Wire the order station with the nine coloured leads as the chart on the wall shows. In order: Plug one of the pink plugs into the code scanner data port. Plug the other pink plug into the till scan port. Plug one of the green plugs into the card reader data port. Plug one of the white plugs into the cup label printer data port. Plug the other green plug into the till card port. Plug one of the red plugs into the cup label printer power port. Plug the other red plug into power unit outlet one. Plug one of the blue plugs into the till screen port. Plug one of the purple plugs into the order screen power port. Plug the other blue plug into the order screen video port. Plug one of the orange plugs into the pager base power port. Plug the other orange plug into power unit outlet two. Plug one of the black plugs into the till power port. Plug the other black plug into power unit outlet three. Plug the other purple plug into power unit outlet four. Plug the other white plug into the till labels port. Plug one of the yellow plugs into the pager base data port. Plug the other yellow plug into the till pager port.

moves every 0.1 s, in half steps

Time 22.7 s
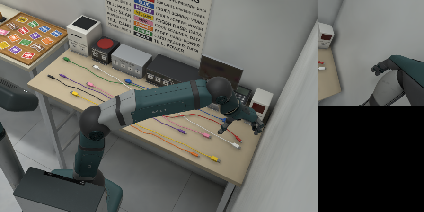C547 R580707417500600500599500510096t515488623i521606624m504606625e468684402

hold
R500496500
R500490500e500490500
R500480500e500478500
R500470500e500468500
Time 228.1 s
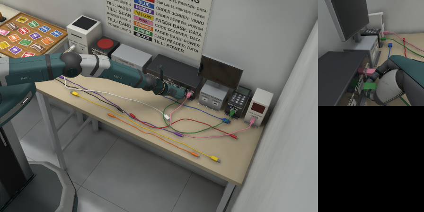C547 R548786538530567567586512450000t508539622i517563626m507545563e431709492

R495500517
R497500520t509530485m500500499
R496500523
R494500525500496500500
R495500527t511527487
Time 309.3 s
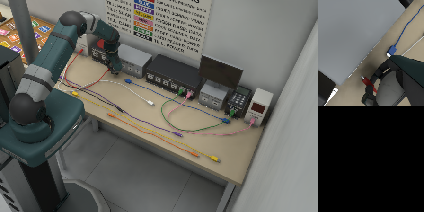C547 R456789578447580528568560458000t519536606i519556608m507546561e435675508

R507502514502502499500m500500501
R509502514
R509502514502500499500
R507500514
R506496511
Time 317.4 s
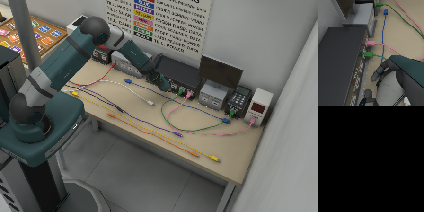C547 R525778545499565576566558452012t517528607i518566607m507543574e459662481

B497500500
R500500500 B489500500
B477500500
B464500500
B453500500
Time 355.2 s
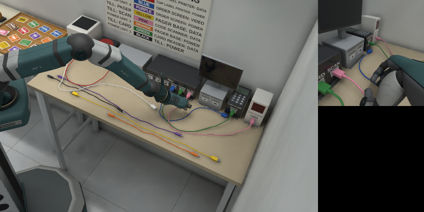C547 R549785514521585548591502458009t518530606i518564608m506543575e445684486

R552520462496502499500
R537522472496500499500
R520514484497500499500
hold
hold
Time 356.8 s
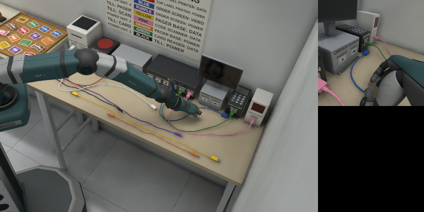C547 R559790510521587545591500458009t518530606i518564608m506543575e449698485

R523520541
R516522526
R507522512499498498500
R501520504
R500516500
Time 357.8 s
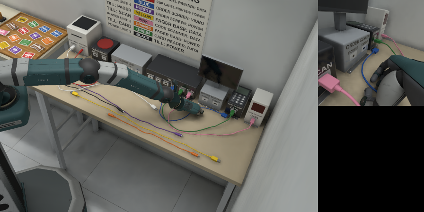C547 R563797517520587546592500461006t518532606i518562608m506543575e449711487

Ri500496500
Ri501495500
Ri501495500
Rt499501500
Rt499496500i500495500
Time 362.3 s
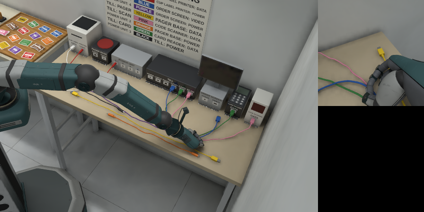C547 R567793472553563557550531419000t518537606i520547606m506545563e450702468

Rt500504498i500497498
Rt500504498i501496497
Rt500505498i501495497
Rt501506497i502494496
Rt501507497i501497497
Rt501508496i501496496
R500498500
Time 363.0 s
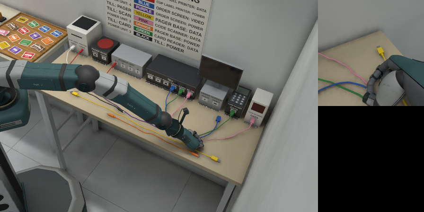C547 R567794472554562557549533419000t517538606i521548606m506545563e450703468

R500496500t501502499i500500499m500501498
R500496500t500499500i499502500m500501500
Rm500500502
Rm500499504
Ri500499500m500499505
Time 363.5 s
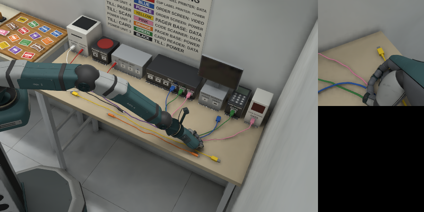C547 R567793472554562557549533419000t517537606i520551607m506545563e450703468

Rt501504498i501497498m500499503
Rt500500501i500501501m500500502
Rt498490506i497517508m500500502
Rt497476510i496526509m500500506
Rt498476508i496532508m500500506
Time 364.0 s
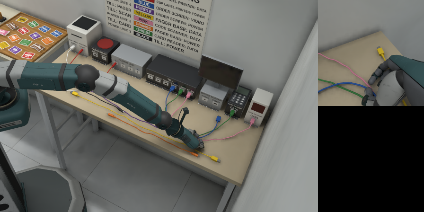C547 R567793472554562557549533419010t516529611i517564613m506544569e450703468

Rt498483504m500500505
Rt500490501i498514501
Rt499495500i498510500
Rt501497500i498510500
Rt500499500
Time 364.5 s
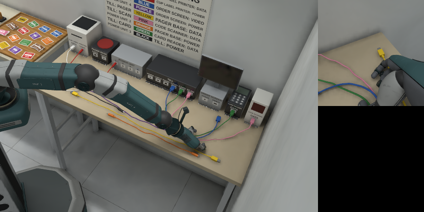C547 R567792472554562557549532419038t514510615i516580616m506544574e450702468

R499508503501500502500t501500500i498510501
hold
R488506502i497510501
R474502503i497510501
R461496504
R456490503501500504500
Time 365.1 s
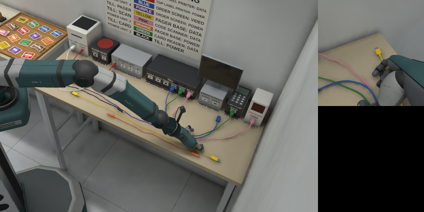C547 R564791472554562557549532419042t515510615i516588617m506544574e449696468

R461480504i498502500
R465470504i500497500
R468464505i502494500
R470464505i502493499
R474466503
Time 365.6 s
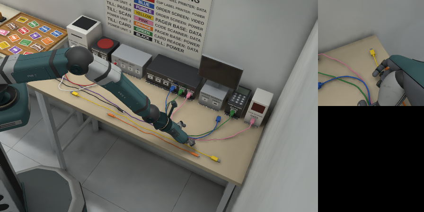C547 R554784473553562557549533419042t515510615i514588617m506544574e446682468

R477468502i500498500
R484478504
hold
hold
hold
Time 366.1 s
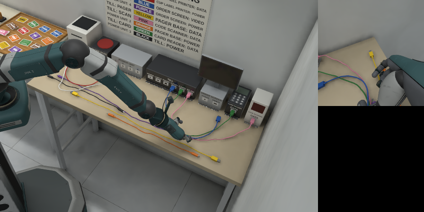C547 R549779473553562557549533419040t515510615i515585616m506544574e443676468

R491498516501498502500
R483496536501494502500
R475496556499492503500
R466498572499488503500
R456500590499486504500
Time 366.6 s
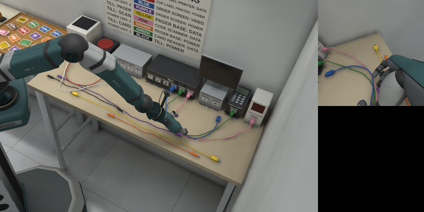C547 R544778484548563561553534422040t515510615i515585616m506544574e442672473

R452498602499484504500
R448500610499482504500
R446500615499480504500
R441500615499480504500
R438498610499480504500
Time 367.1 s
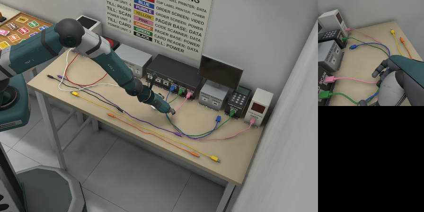C547 R529778513535565567564536432040t515510615i515585616m506544574e437666486

R429500604498480505500
R423498600498480505500
R416500598499480504500
R413498595499480504500
R412500593498478505500
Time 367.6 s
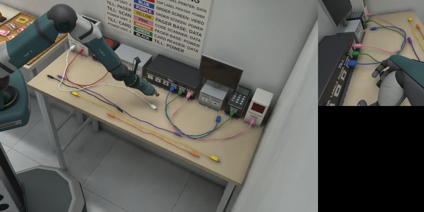C547 R508778539519567572574538445040t515510615i515585616m506544574e430660497

R412498593498478505500
R406500587498478505500
R401498580498478505500
R394500572498478505500
R390498567499478503500
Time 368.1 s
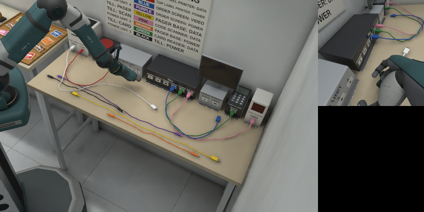C547 R485778558503569572582540458040t515510615i515585616m506544574e420655508

R389500564497476503500
R389500564497476503500
R385500559498476505500
R382498551498476505500
R378498540497476503500
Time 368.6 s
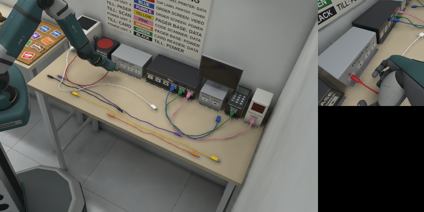C547 R455778574486571569588542476040t515510615i515585616m506544574e408651516

R375500530497476503500
R375500526497474503500
R375498524497474503500
R373498518495474504500
R371500508495474504500
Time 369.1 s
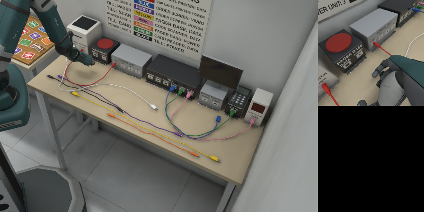C547 R419778580467572561590544497040t515510615i515585616m506544574e394646520

R372500498497472503500
R375500490496474501500
R385498486497474503500
R397500486496476501500
R414500491496480501500
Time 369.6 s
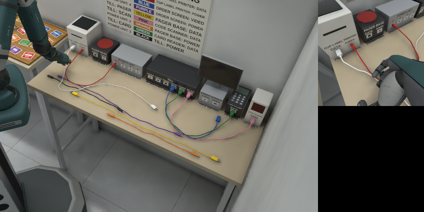C547 R389778577453574548588545517040t515510615i515585616m506544574e381643522

R431502493499484503500
R458500496
hold
R494500500498498501500
hold
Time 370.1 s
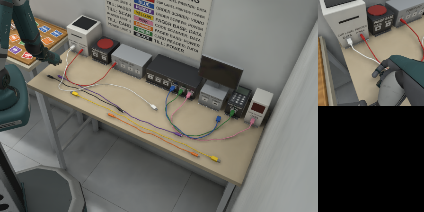C547 R379778576449574544586546523040t515510615i515585616m506544574e376642522

R498500501500500500500
hold
hold
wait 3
R501498497
hold
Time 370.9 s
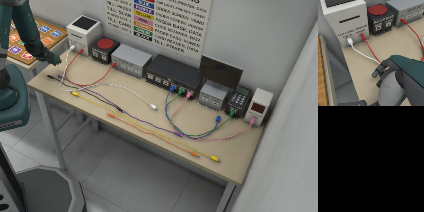C547 R379778576449574544586546523040t515510615i515585616m506544574e376642522

hold
hold
B500500498
B500500490
B500500479
R502500499 B500500468
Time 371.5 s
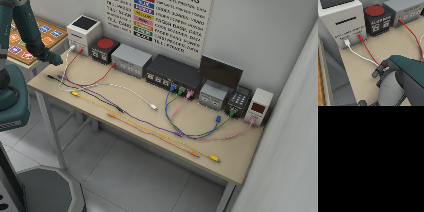C547 R381778575450574545586546521040t515510615i515585616m506544574e378642521

B500500458
R502500499 B500500449
B500500440
B500500433
B500500428
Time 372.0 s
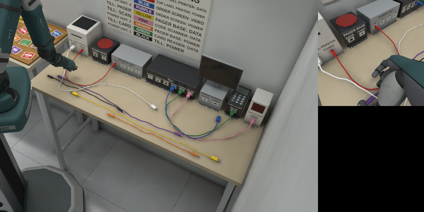C547 R404778566460574554589546503040t515510615i515585616m506544574e388642514

B500500424
R502500499 B500500422
B500500420
B500500421
B500500423
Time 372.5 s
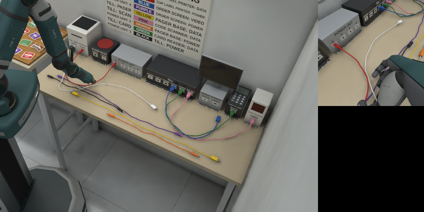C547 R431778547478574564586546477040t515510615i515585616m506544574e401642501

B500500427
B500500431
B500500438
B500500446
R498500501 B500500454
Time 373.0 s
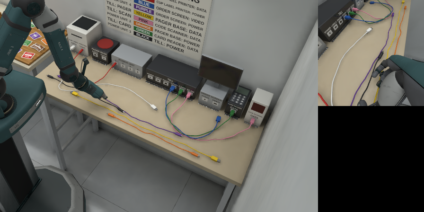C547 R447778526493574567578546458040t515510615i515585616m506544574e408642488

B500500464
B500500474
B500500485
R500500500 B501500495
B506500500
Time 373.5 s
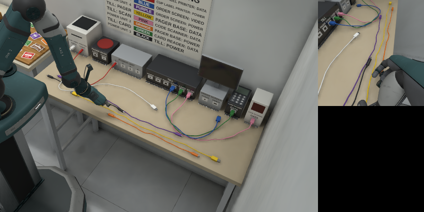C547 R453778516500574567573546450040t515510615i515585616m506544574e410642483

R500500500 B513500501
R502500499 B521500501
B529500500
B537500500
B543500500
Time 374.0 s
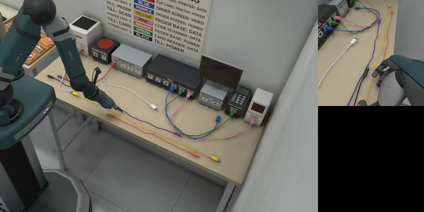C547 R462778512500574567574546450040t515510615i515585616m506544574e421642477

B549500500
B555500499
B560500499
B564500499
B568500499
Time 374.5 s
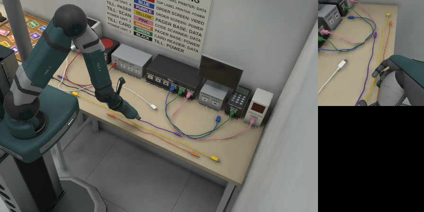C547 R488778498500574567573546450040t515510615i515585616m506544574e448642463

B570500499
B571500500
B572500500
B571500499
B570500499
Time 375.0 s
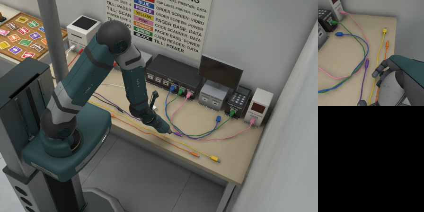C547 R525778478500574567573546450040t515510615i515585616m506544574e482642445

B568500499
B565500499
B561500499
B557500500
B552500500
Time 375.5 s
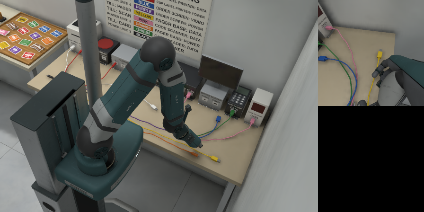C547 R555778462500574567573546450040t515510615i515585616m506544574e513642429

B545500500
B538500499
B531500499
B524500500
B517500500
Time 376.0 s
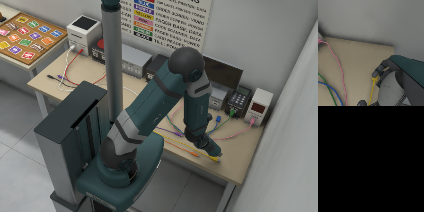C547 R572778453500574567573546449040t515510615i515585616m506544574e530642420

B509500500
hold
hold
hold
hold
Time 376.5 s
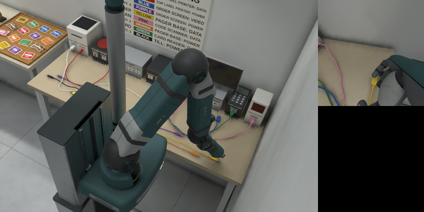C547 R575778452500574567573546449040t515510615i515585616m506544574e532642419

hold
hold
R488500509500508513500t500504495i501493491
R475500520501516525500t501512491i502488491
R464504530500524534500i502489493
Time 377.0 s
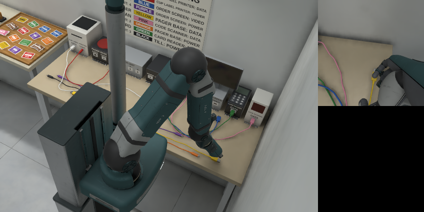C547 R572778453498573568565552446032t516514611i516577610m506544574e530641419

R454508538495528540500t501510495i501491498
R449510542488532545500t501509499
R447510542483534542500t501507500i500495500
R446512545478536540500t500497500i500499499
R444512546472534535500t500498499i501495499m500500499
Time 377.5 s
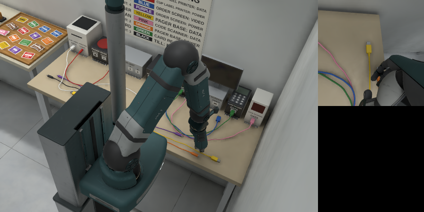C547 R559781464489578562523562425015t517526607i517568608m506544574e526642428

R444512546467534531500t500500499i500498500m500500501
R446512545463534526500t500503500
R448512544459532521500t501504501
R449512542455530516500t500502500i500497499m500500499
R449514542452530509500i500499500m500499500
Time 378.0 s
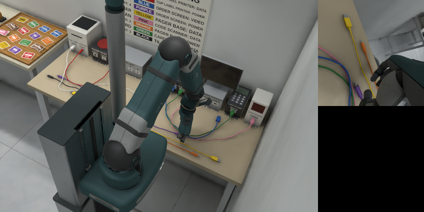C547 R543784475486593535484533407013t517527607i517566608m506544574e523652445

R453516540452528502500t500502499i500497499m500500499
R463520533458522500500t501500500i500501500m500500501
R474522522465516498500t500500501
R489516510482510498500
hold
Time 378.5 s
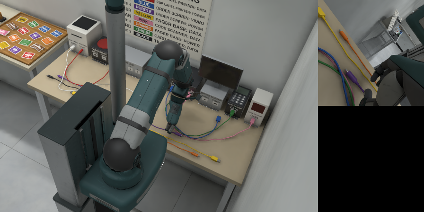C547 R534789482490599504467501406011t518528607i518565607m506544575e520667460

R501500497500500500500
hold
hold
R515504495500504500500
R528508490500508500500
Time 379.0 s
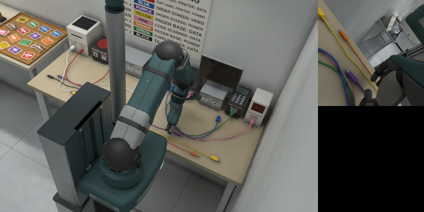C547 R535790481491599504465500406012t517528607i518565607m506544575e521667459

R534514488500508500500
R530518489500508500500
R517518494
R506518498
R500516500502500499500
